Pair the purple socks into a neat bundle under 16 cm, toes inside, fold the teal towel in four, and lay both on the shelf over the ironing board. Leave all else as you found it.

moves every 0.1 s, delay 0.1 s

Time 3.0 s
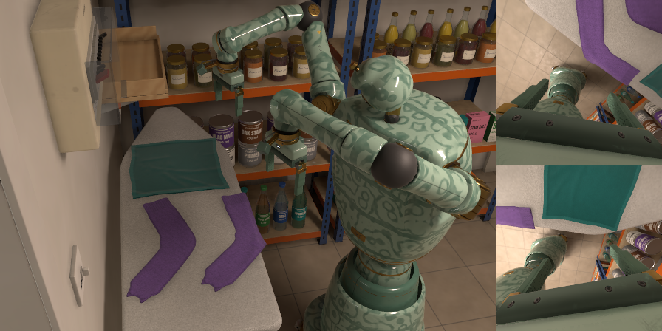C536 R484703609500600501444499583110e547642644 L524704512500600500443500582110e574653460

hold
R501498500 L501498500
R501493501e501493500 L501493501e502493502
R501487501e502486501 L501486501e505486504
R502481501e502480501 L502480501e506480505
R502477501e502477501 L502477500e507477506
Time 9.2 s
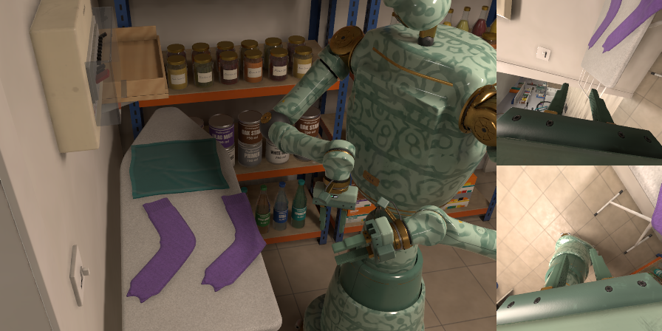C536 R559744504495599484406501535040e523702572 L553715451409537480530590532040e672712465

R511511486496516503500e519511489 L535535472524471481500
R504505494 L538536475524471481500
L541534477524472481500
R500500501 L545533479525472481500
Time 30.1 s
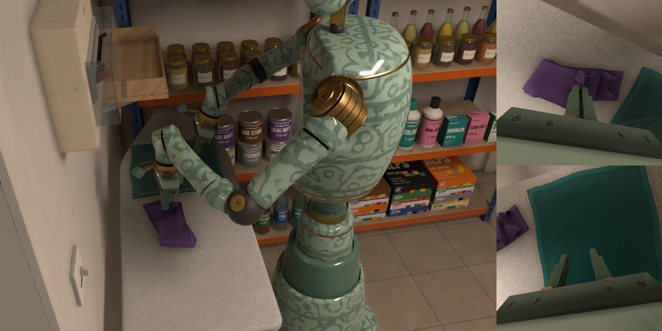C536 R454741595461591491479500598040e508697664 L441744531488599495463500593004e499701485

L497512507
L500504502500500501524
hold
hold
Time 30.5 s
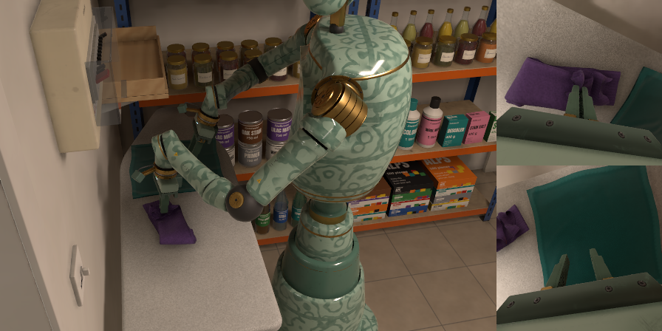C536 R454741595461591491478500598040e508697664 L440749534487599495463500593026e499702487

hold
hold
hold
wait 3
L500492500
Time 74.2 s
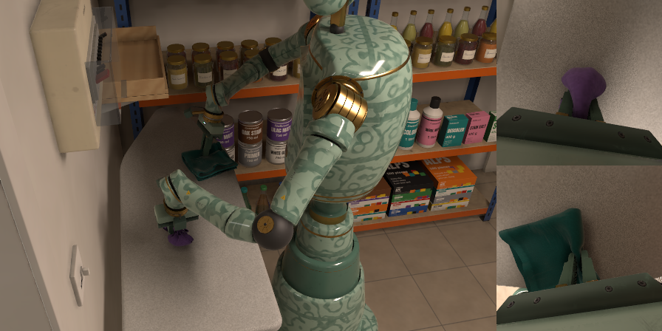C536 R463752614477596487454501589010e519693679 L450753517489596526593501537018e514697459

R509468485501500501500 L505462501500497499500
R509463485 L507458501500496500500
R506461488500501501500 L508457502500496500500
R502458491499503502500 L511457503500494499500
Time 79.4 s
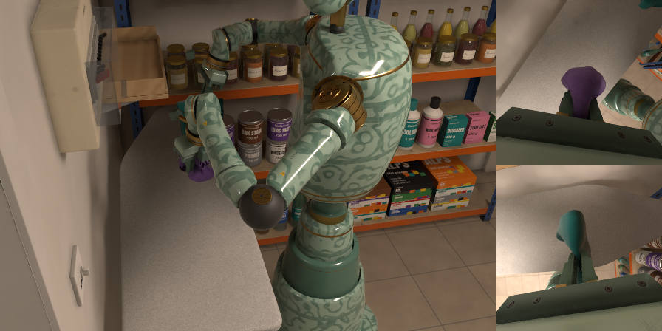C536 R463701607465593489469500595010e503668680 L465703520483596522579500561018e508671447

hold
hold
hold
hold
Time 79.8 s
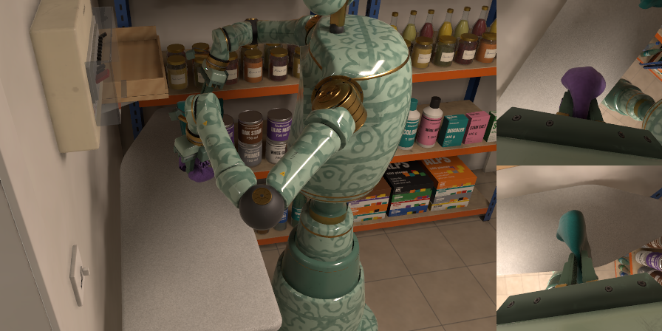C536 R463701607465593489469500595010e503668680 L465703520483596522579500561018e508671447

hold
hold
hold
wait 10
R500486502499502503500 L500490504500499500500
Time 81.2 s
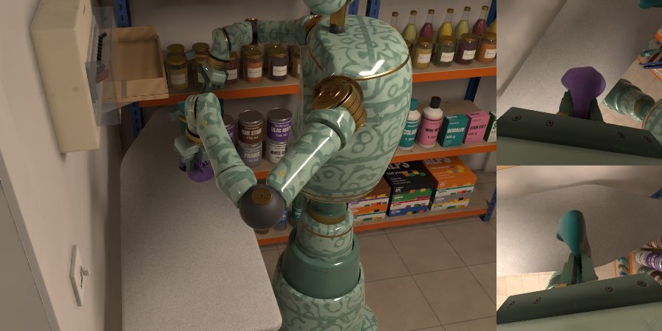C536 R463701607465593489469500595010e503668680 L465703520483596522579500561018e508671447

R500471503499504505500e498485502 L499479509500497500500e486492509
R500456504498506507500 L499467515500496500500
R500448503498507508500 L499462518500496500500
R500443504498508510500 L498459519500496500500
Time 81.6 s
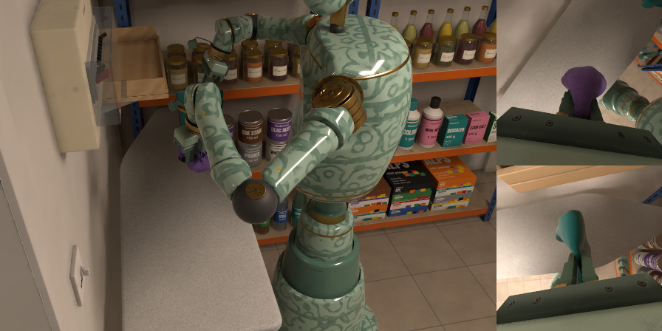C536 R463687608457590489474500597010e502658681 L465694525482596521577500564018e500665452

R500444504498508510497 L498459519500496499500
R499443504498507509500e499463500 L498458519500495500500
R498443504498506509500 L497458520500495500500
R497443505499506508500 L496459521501495501500
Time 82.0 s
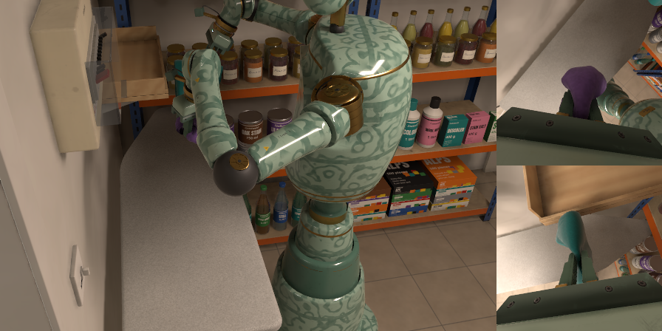C536 R462664610445583491484500599010e501642681 L463677533481596520573500568017e491651459

R494444506499505507500 L495460523502495501500
R487447509e503474496 L492462526502494502500e485473527
R479453512500501502500e500485496 L489466530502494502500e485475530
R466469517500501500500e494499493 L485473532502494502500e485478531
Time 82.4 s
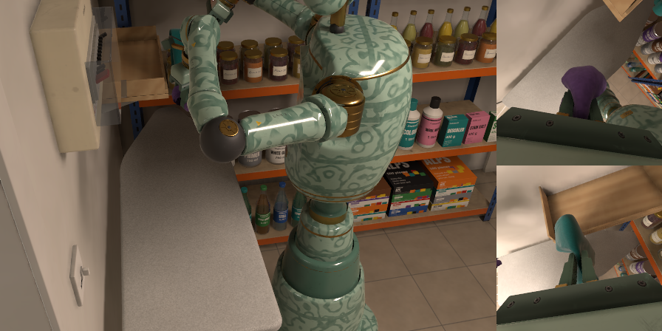C536 R459641613438578493489500599010e503630680 L461660543478596520568500573017e485638470

R455484519500501498500 L483481531502494502500e488485531
R449496520500501497500 L482487530502494502500
R447500520501500496500 L482491528502495503500
R446502521501500496500 L483491528502495503500
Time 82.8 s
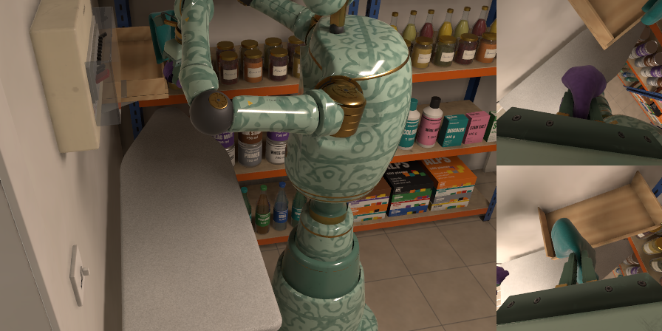C536 R440635620441581494489500599010e497634675 L453653556475595520562500578017e480633483

R447503521500501496500 L483491527502495502504
R447504521500501497500 L483491528502495502500
R448505521501501497500 L482492528501496502500
R455514520501501496500 L478493531502496503500
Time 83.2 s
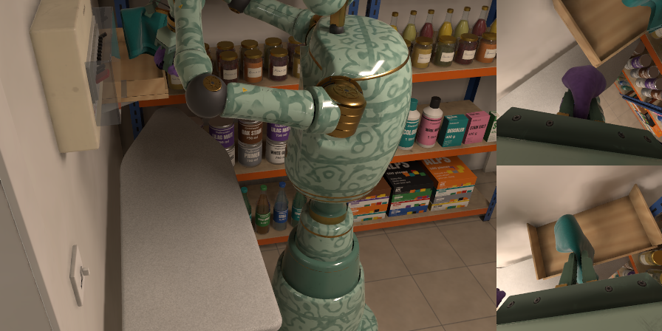C536 R418636629447585494489501599010e490636664 L446650567471594520557500582017e478630495

R463522518501501496500 L474494533502497504500e495505540
R476530520501501496500 L470497535503498505500e496509541
R487534523501501497500 L467501536503499505500
R491534530501501497500 L466504536503499505500
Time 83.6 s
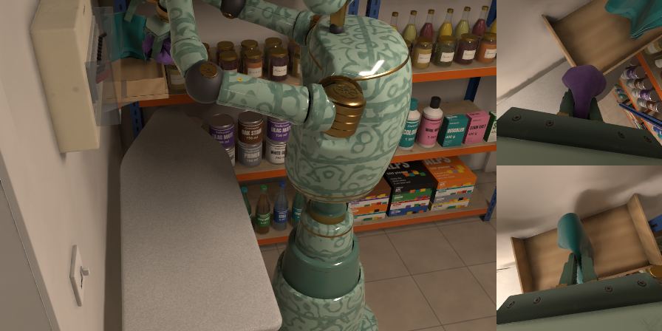C536 R405646637454589495489500599010e487639659 L435648581467592521554500584017e477632512

R491529536501500498500 L466506536503499506500
R490527538 L468513533504500506500
R489527537500501500500 L471520529504500506500
R489527535500501501500 L475528525504500506500
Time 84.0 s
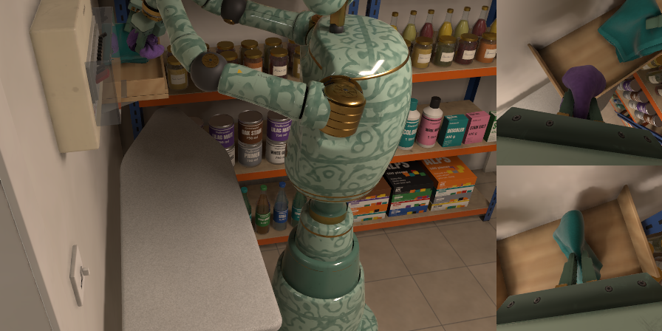C536 R401658652456590495489500599010e488644662 L422652595462589525554500584017e479635528

R491526531500501503500 L480534520503500505500
R493523525500501504500 L486538514
R496521518500501503500 L491538509500500501500
R497515511500500503500 L494532505
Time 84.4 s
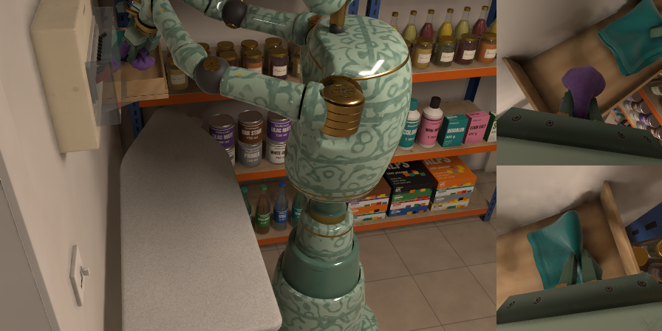C536 R397669664453588495489500599010e490649665 L414666603457586528554500584017e479642534

R498510507 L497524502500499499500
R500505503 L499512501
L500504500
hold
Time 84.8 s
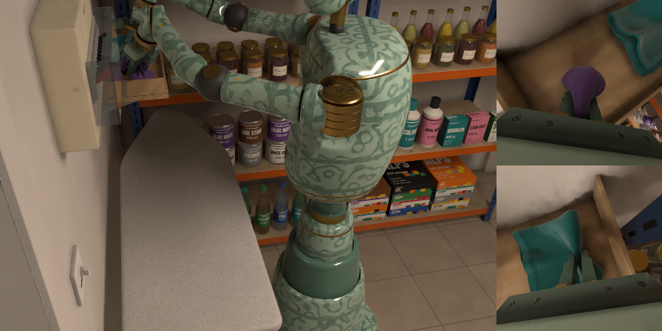C536 R396673666452587495489500599010e491651667 L413674605458587527554500584017e480646535

L501499499
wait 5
L501499500
hold
hold
hold
R500500500500500500526 L501499500500500500540
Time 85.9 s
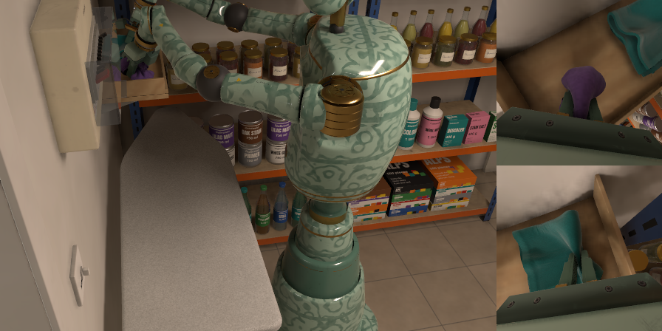C536 R397673666452587495489500599010e491651667 L413674604458587527554500584017e480646535

L501499499500500500540
L501499499500500500538
hold
hold
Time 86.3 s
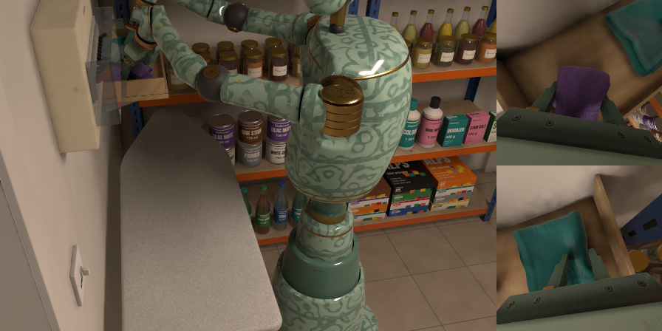C536 R396673666452587495489500599036e490651667 L413674604458587527554500584077e480646534

R501499500
hold
hold
L500499500
hold
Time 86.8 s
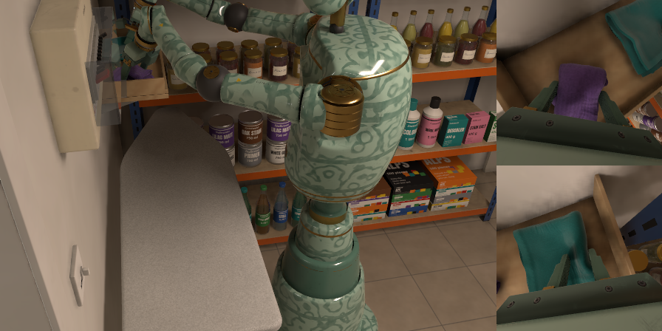C536 R396673666452587495489500599036e491651667 L413674604458587527554500584077e480646535

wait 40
R501498499 L501498500
R501489499 L501489500
R501479500 L501476500
R501469500 L501462499
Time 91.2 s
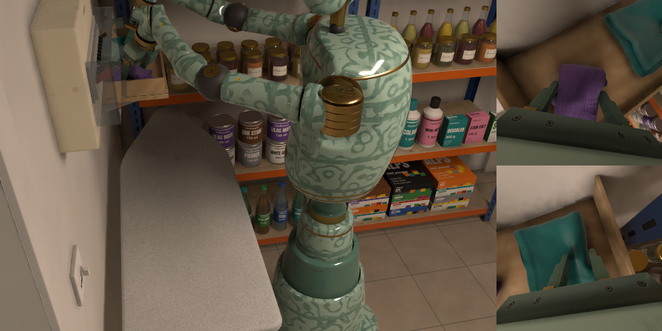C536 R396670666452587495489500599036e490648666 L413671605458587527554500584077e480643536

R502464499500500500504 L503454499
R507469493500499500500 L508462496
R514477486500498500500 L514475492499499499500
R522481481500497500500 L519482486499498499500
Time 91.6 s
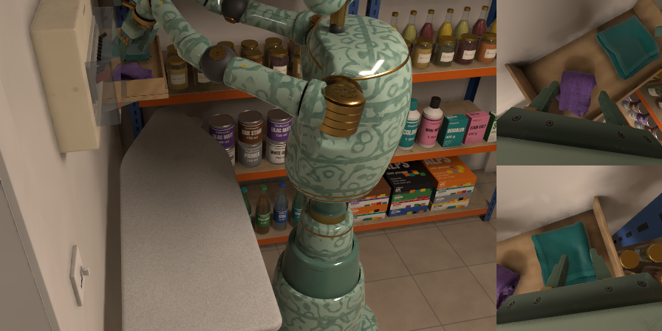C536 R398658665452587494488500599040e490643665 L415656603458587527554500584077e482634537

R527478475500496499500 L524479484499498499500
R530476473500496499500 L527477482499498499500e493491473
R530475472500495499500 L528476482499498498500e496488477
R526479476500496499500 L524480484499498498500e498490481
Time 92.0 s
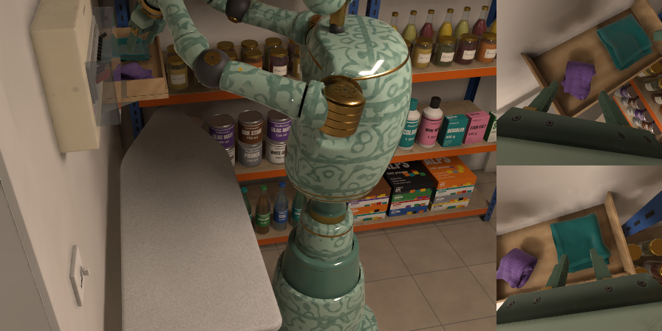C536 R409649655452587492483500599040e493643670 L424647597458588524551501586077e479632526

R519485483500497498500 L517486489e499492487
R511492491 L509493494499499499500
hold
hold
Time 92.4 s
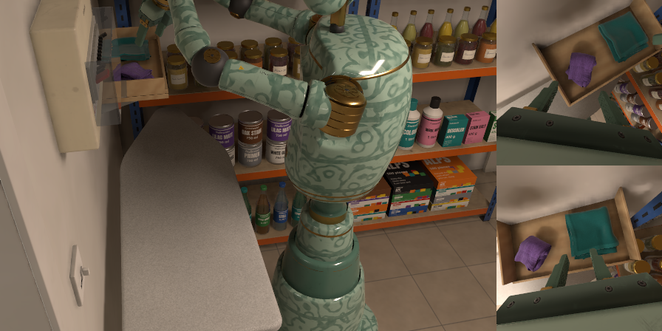C536 R415643649454588491480499598040e494641671 L430642593459588523550501587077e479629523

hold
R500500499
hold
hold
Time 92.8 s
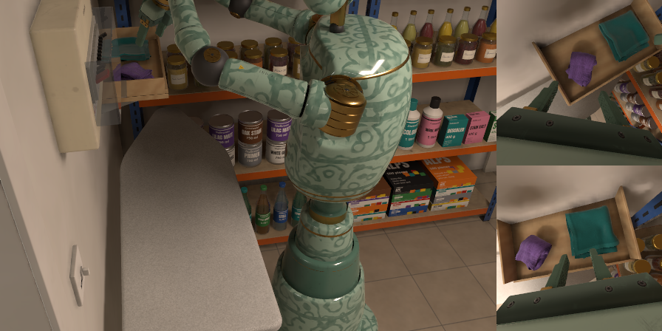C536 R415643649454588490479500598040e494641671 L430642593459588523550501587077e479629523

hold
hold
hold
hold
